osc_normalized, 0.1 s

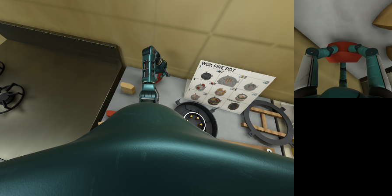R 567 -93 92, 0 -1 -100, -7 100 -1, 41, tips 0 -24 149, 21 12 150, -32 18 153. Base. Camera 91 -1 757, 41 -1 -91, -2 -100 0

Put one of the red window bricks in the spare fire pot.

[-0.001, 0.000, 0.039, 0.000, 0.000, 0.000, 0.65, 0.000, 0.000, 0.000, 0.000, 0.000, 0.000, 0.000, 0.000, 0.000, 0.000, 0.000, 0.000]
